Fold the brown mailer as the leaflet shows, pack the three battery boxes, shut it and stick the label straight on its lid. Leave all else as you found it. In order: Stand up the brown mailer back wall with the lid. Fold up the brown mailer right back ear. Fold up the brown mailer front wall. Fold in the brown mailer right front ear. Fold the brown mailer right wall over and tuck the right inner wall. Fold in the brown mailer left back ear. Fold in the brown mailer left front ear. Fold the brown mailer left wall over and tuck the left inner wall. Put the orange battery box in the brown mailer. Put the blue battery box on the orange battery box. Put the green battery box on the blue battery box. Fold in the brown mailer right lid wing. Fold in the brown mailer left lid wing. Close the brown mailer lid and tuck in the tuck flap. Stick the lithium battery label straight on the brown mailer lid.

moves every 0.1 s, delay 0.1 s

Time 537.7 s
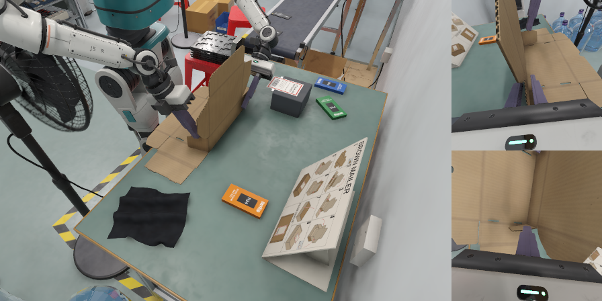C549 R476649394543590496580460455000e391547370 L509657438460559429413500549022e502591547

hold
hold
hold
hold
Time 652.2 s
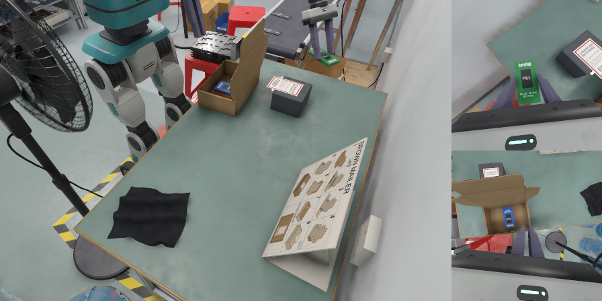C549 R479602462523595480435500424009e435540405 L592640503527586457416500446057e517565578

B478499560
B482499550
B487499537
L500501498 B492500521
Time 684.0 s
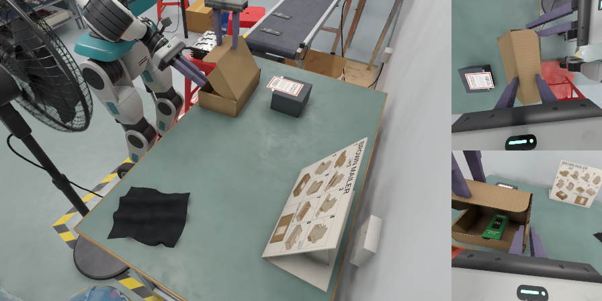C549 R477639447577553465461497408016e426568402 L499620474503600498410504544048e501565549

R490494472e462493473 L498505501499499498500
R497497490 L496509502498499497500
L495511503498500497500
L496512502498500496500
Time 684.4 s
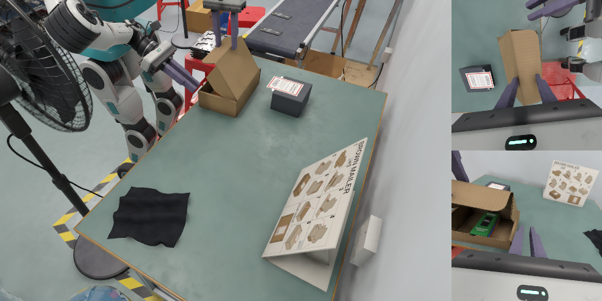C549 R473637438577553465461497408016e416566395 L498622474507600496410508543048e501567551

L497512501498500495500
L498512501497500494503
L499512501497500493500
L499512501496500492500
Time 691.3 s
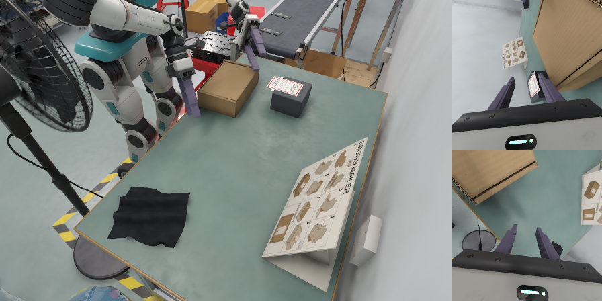C549 R472649418520588458543453423055e421550394 L530635472522521405483597517057e482594596

R504495508508489511505 L517497499486510491493
R505494509509489509500 L516498499487509492500
R507494510509489507500 L515498499488508493500
R508493511509489506504 L510499500491505495500
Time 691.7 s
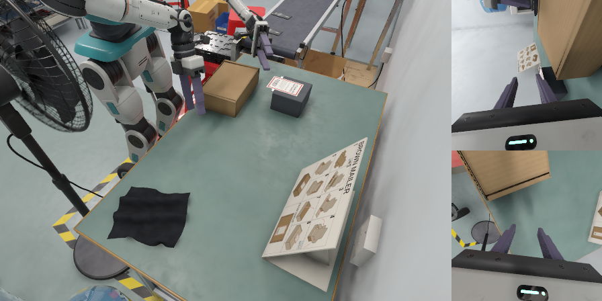C549 R474647421512595472562471427060e420546393 L537634472509499400497600499050e483598580

R511490513510488505500e499490499 L505498500496502497500
R512487515511487503504e498490498
R514484516512487501500 L500500500500500500500
R516482515512487499504
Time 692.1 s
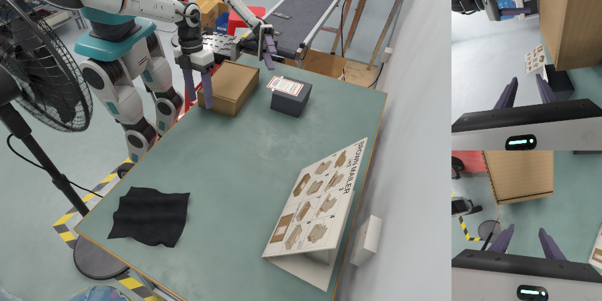C549 R479642427509599489576486437068e420542392 L539633472505493400501600493050e483598575

R518481515512486498500
R519479516512486496504
R521477516512487495500
R516481511509490495500
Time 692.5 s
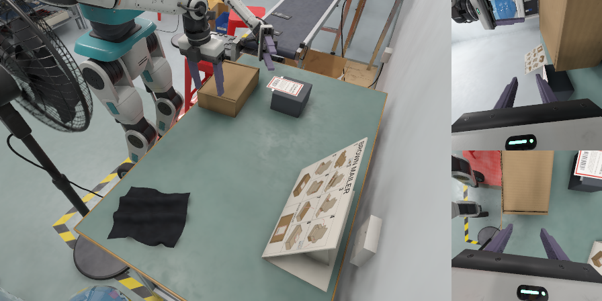C549 R487633434513599509587493451076e417542391 L539633472505493400500600493050e483598575

R508491505
R502498501501499499500
hold
hold
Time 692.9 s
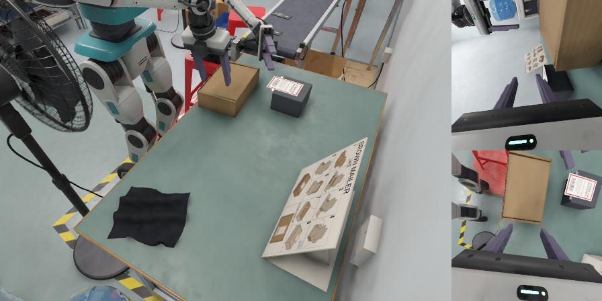C549 R490629436516598516590493457076e417542391 L539633472505493400500600493050e483598575

R499501500
hold
R498501500
hold
R499501500
hold
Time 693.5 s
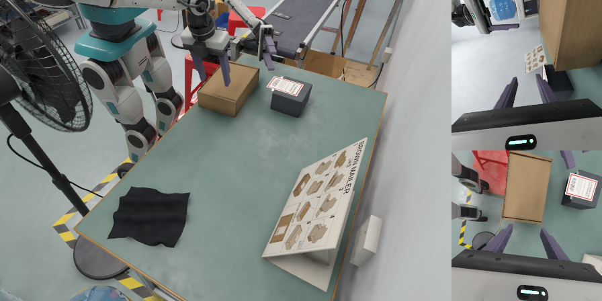C549 R489630436516598516590493457076e416542391 L539633472505493400500600493050e483598575

hold
L500513503505500500487
L500526505510500500474
L501531507511500501500
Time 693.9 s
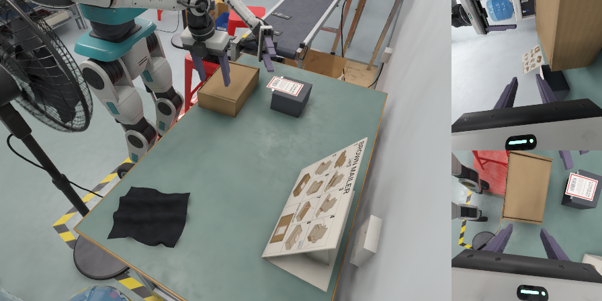C549 R489630436516598516590493457076e416542391 L539639473505500400500600500037e484598576

L500529505511500501500
L500518496507500500500
L500506488
L500502484
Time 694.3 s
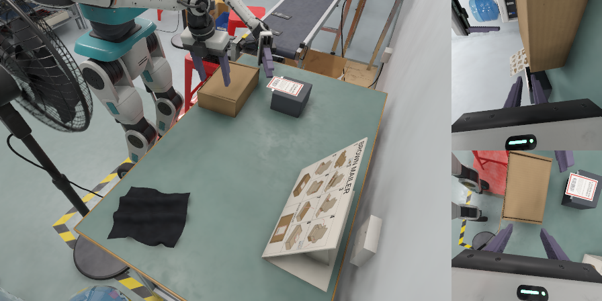C549 R489630437515598516590493457076e416542391 L539647472505510401500600510024e484597573

L501502484
L501501484
L501500484
L501501484
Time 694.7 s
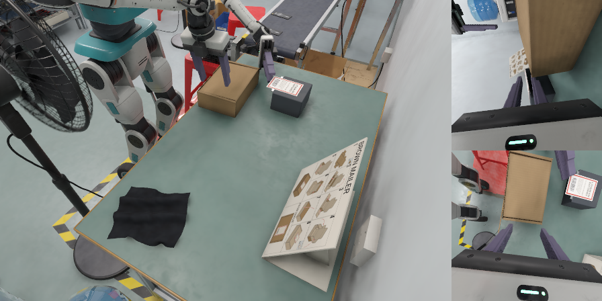C549 R489630436515598516590493457076e416542391 L540647465505510401500599510024e485597565

L501501485
L500500491
hold
hold
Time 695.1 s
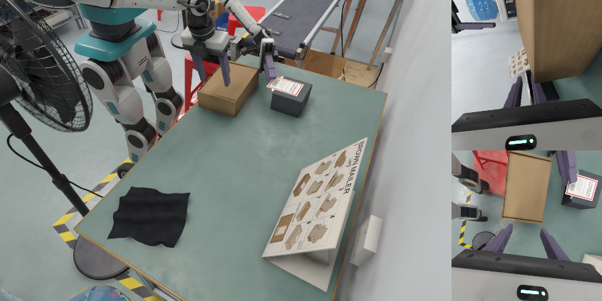C549 R489630436516598516590493457076e416542391 L540647461505510401500599510024e485596559

hold
L500500500500500500476
hold
hold
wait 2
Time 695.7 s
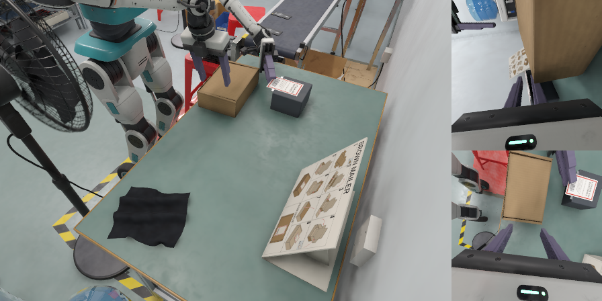C549 R489630436516598516590493457076e416542391 L540647461505510401500599510002e485596559

hold
L500502500501500500500
hold
hold
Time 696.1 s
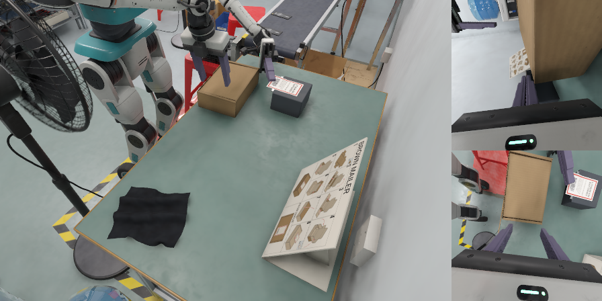C549 R489630436515598516590493457076e416542391 L540647461505509401499600509001e484596559

hold
L500501500
L496498503
L491494506
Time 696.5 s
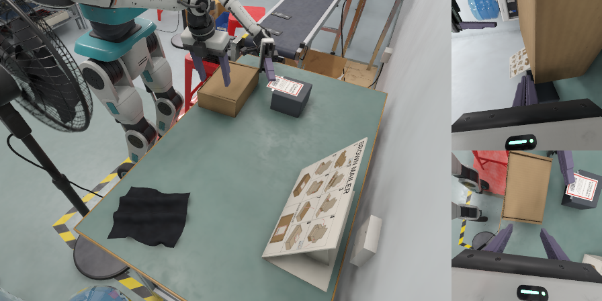C549 R489630436515598516590493457076e416542391 L539646461505509401499600509000e484597562

L488485508
L488475507
L488471507
L485472506
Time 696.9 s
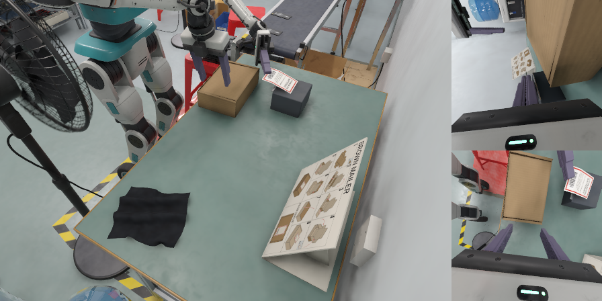C549 R489630436516598516590493457076e416542391 L534638464506511401499599511000e484597580

L472482505499500500500
L456495504498499500500
L449501503
L449502503498499500500
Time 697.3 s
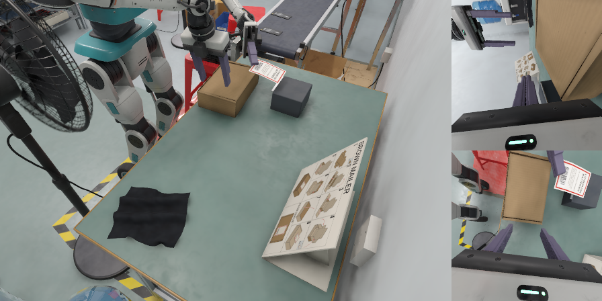C549 R489630437515598516590493457076e416542391 L518634466507510401499600510000e478599593

L449502503498498500500
L449502504498498500500
L449502504498498500500
L453502503
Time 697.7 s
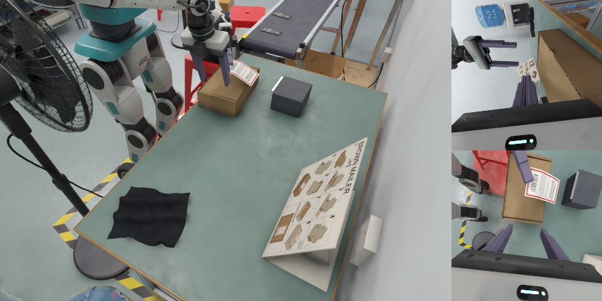C549 R489630436515598516590493457076e416542391 L496635467511508401499600508000e463605601

L471501502
L490500501
hold
L500500499500500500500
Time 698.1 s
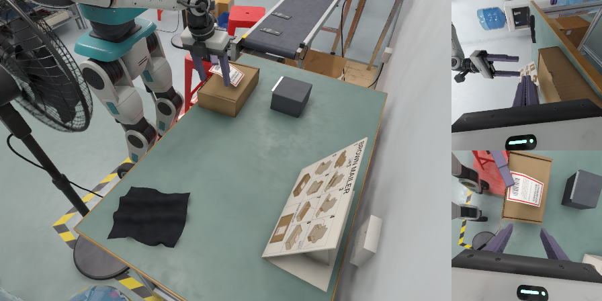C549 R489630436515598516590493457076e416542391 L488635468511507401499600507000e458607603

hold
L500500500
R502501502500500501482 L500501500
R511506515498500504500 L500506500
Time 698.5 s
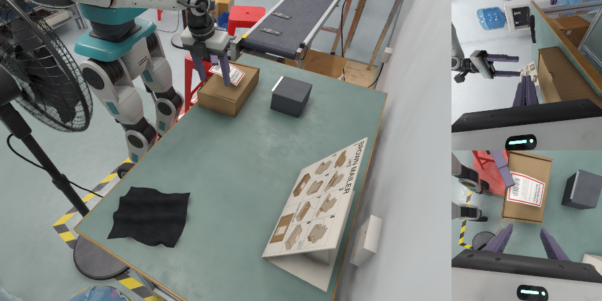C549 R490630437515598516590493457076e417542391 L488635468511507401499600507000e457607603

R521511528495500507465e545502527 L500512500
R526514535493500508500e554501538 L501514500
R526514535493500507475 L501514500
R524514534494500507500 L500514500
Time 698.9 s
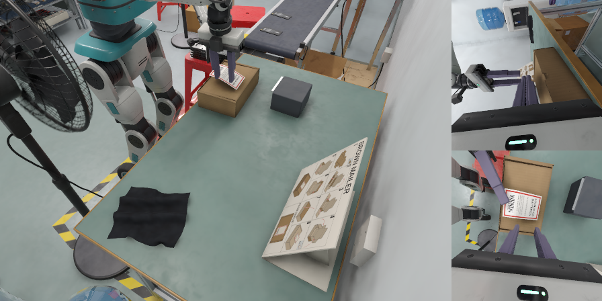C549 R499636450504600507590499457026e437544406 L488641468511507401499600507000e456609600

R521517530494500506500 L500513500500499500500
R514522520496500504500 L501508500
R506524508
R502520501 L500500499
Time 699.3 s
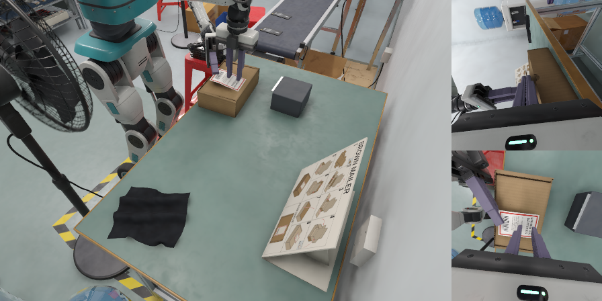C549 R505644460497600501590504457026e448551421 L488644468512507401499600507000e454611599

R501513500
R500510500
R500510500500500500497
R500509499
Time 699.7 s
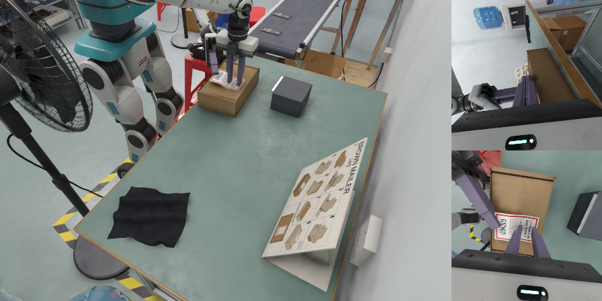C549 R505648460497600502590504457026e448553422 L488645468512508401498600508000e454611599

R500508499499500499500
hold
hold
hold
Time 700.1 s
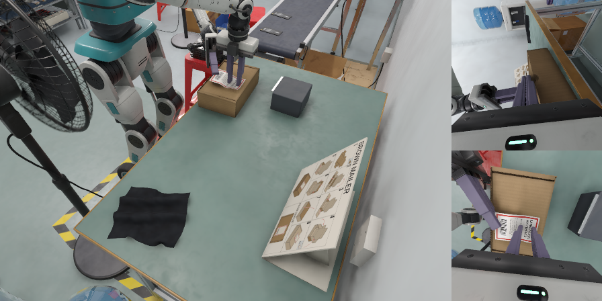C549 R505648460496600502590504457024e448553422 L488645468512508401498600508000e454611599

hold
L500497500499500499514
L501496500
L500496500
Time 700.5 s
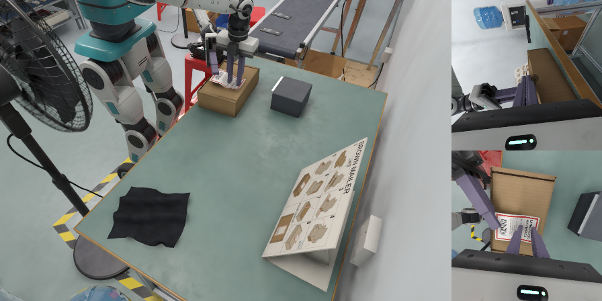C549 R505648459496600502590504457022e448553422 L488643467511507401498600506014e454611599

R500506500
Re501499501
hold
L497501503
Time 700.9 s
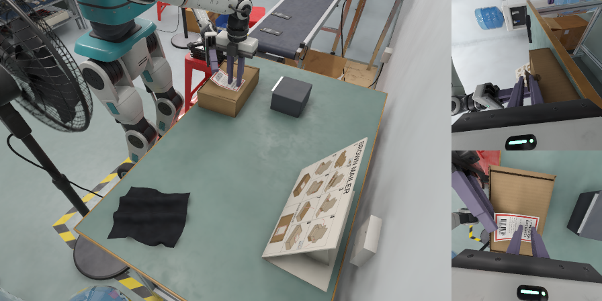C549 R505648459498600501590502457022e448552422 L488643468512507401499600507014e454611599

L493501507
L491502509
L490501508
L490501508
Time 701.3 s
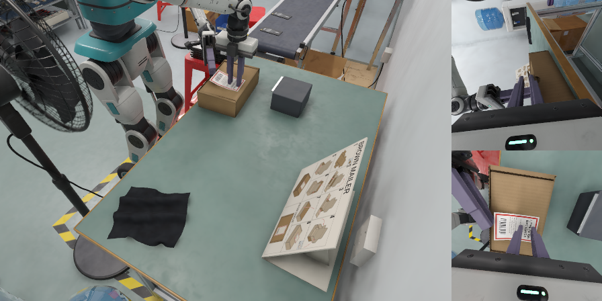C549 R505648459498600501590502457022e448552422 L484643471512507401499600507014e450610602

R500504500 L493500510
R499498501 L501494520
R496491502 L509488530e507482527
R487488506 L512485535e509477530
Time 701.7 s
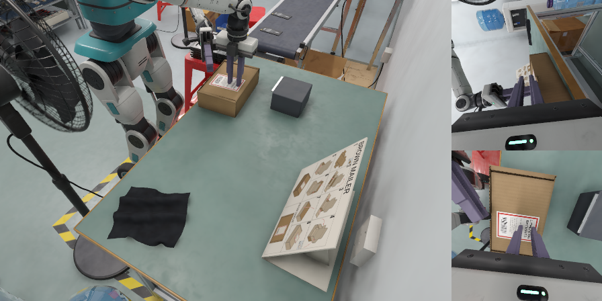C549 R505647460497600501590503457023e448551421 L484641479512507401499600507014e450606610

R478491510 L513484536e505477528
R474495512 L513485536e502477526
R475498512 L513486533e502479523
R483504508 L508491520e501487514
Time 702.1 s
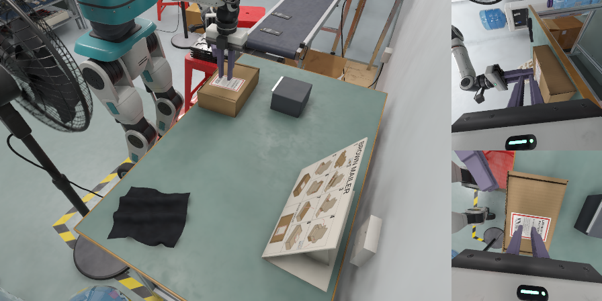C549 R495644465498600501590502457023e445547417 L489634495512507401499600507014e452596622

R491511504 Le500496504
R497515502
R500514501
R500509500
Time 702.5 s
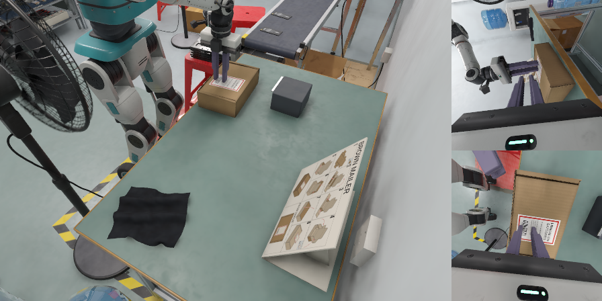C549 R493649466498600501590503457023e446550417 L490633496512507401499600507014e452595623

R499504500
R499493499
R499481497501500500514
R496471489502500497500
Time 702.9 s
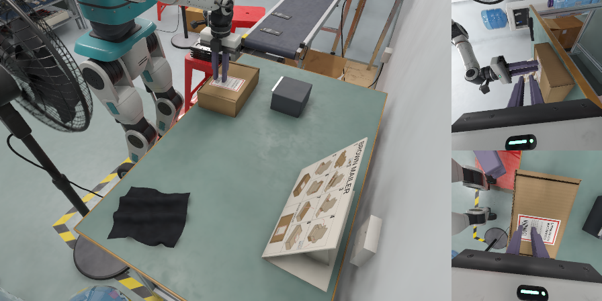C549 R492645465498600501590502457023e445548416 L490634496512507401499600507014e452595623

R492468479502500495530
R489470470503499494500e469478466
R487472466504499493532e463480465 L500500500
R486472465504500493500
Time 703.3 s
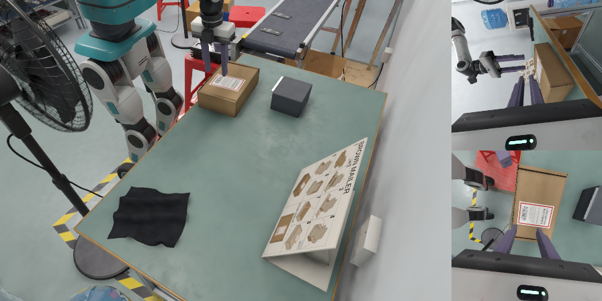C549 R488632453507600506591496458070e432539401 L490633496512507401499600507014e451594623

R487474467503500493500
R492485480502500496500
R498495493
hold
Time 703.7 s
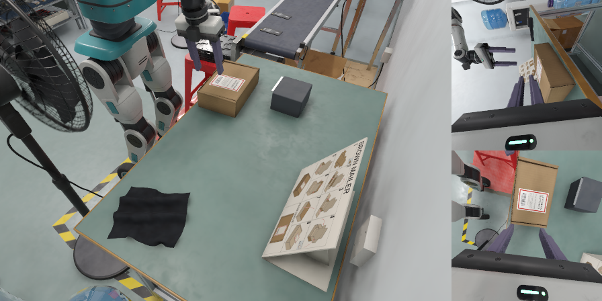C549 R484625444514599509590491457070e419536392 L490633496512507401499600507014e451594623

hold
hold
hold
R501500500
hold
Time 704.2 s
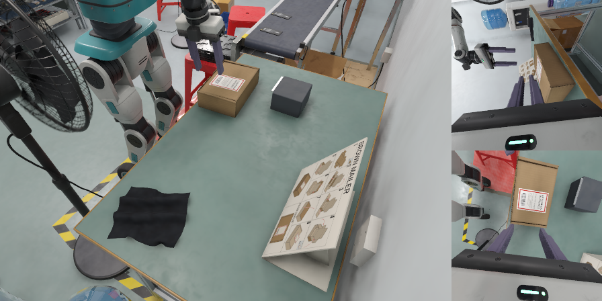C549 R485625444514599509590491457070e420536393 L490633496512507401499600507014e451594623

hold
hold
L499495503500500500520
L498491507500500500540
L497489508500500500540
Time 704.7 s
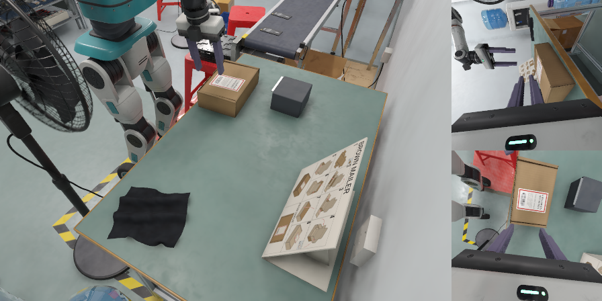C549 R485625444514599509590491457070e420536393 L490632497512507401499600507014e451593624

L497489507500500500537
L499493504
hold
hold
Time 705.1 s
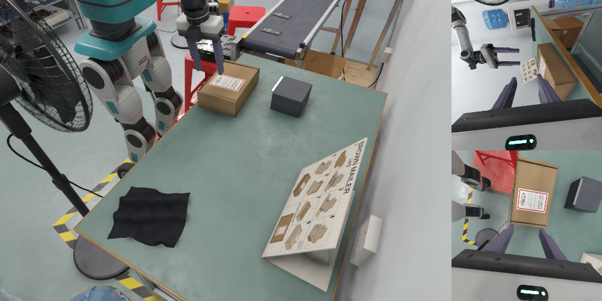C549 R485625444514599509590491457070e420536393 L489629500512507401499600507055e451590627

hold
hold
B496500500
B484500500
B470500500
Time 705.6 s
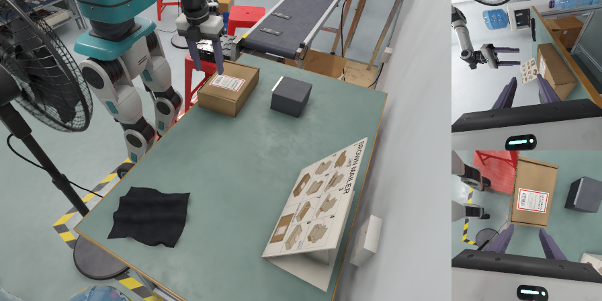C549 R483625445513599509590492457070e417536394 L487629501512507401498600507055e448590628

R498498501 B463500499
L498499501 B469500499
B483500500
hold
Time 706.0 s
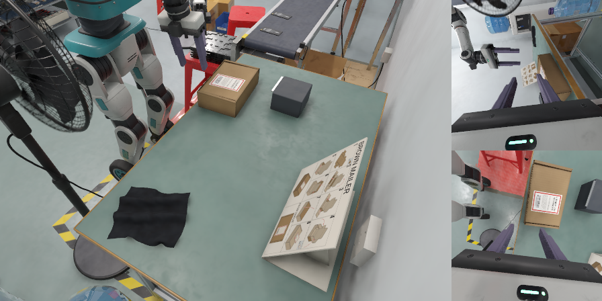C549 R470624450514599509590491457070e405536399 L474628506512507401499600507055e437590633

hold
hold
hold
hold
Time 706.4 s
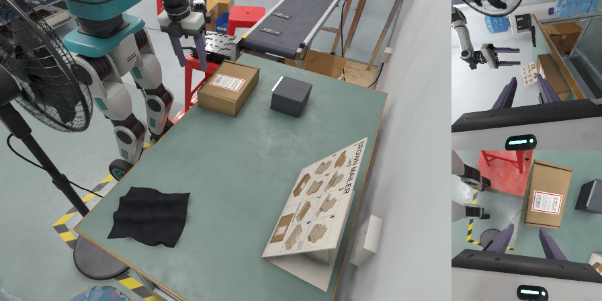C549 R471625450514599509590491457070e406536399 L475628506512507401499600507055e437590633

hold
hold
hold
hold
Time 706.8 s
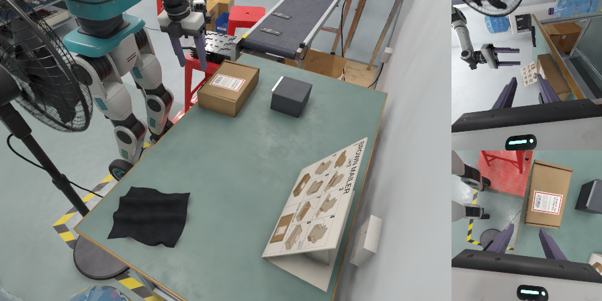C549 R471625450514599509590491457070e406536399 L475628506512507401499600507055e437590633

hold
hold
hold
hold
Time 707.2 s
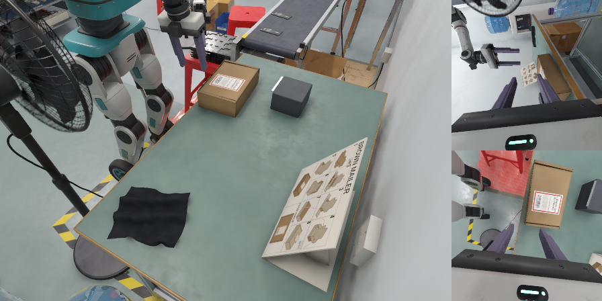C549 R471625450514599509590491457070e406536399 L475628506512507401499600507055e437590633

done
